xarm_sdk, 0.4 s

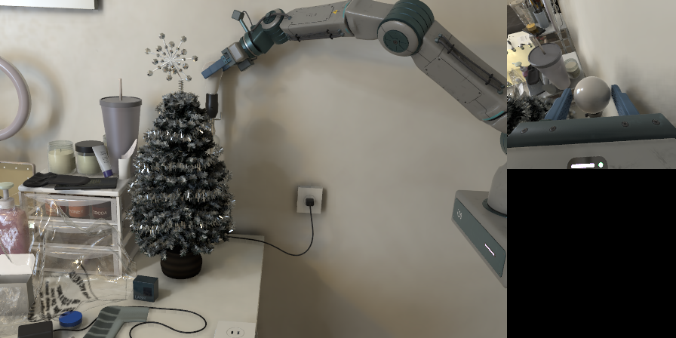R 814 -291 498, 79 -21 -58, -27 -96 -1, 65. Camera 622 1154 668, 5 -96 -29, -100 -6 4
arm.set_servo_cartesian([814.1, -291.4, 498.3, -179.5, -54.6, -15.9])
arm.set_gripper_position(503)

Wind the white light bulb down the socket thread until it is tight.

arm.set_servo_cartesian([814.8, -292.0, 499.2, -179.5, -54.6, -10.4])
arm.set_gripper_position(356)
